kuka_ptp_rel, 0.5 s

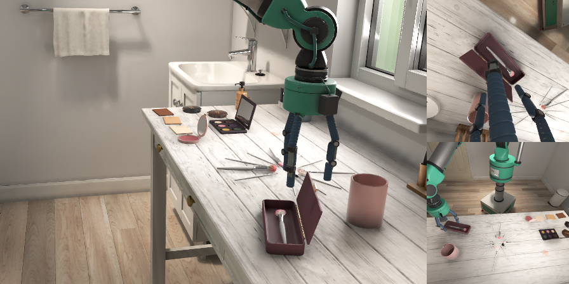R joints -16 57 16 45 0 63 80, 971 271 132, 0 0 -100, -90 -44 0, 90. Torso joints 164. Camera 1306 -740 529, -45 84 -30, 87 48 4

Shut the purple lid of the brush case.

PTP_REL {A1 0.25, A2 -2.61, A3 2.95, A4 4.04, A5 0.01, A6 -4.38, A7 -0.27}
